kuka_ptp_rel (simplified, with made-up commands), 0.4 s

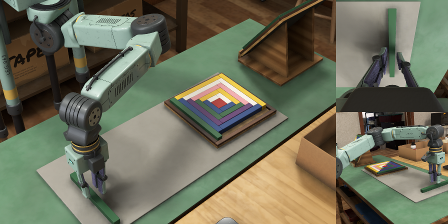R joints -24 104 87 93 -105 -92 -68, 718 -213 854, 0 0 -100, -2 -100 0, 24. Torso joints 569. Base. Camera 1419 -580 1769, -57 50 -66, 66 75 0

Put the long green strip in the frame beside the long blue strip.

PTP_REL {A1 0.07, A2 -0.49, A3 0.41, A4 0.20, A5 0.47, A6 0.30, A7 -0.39}
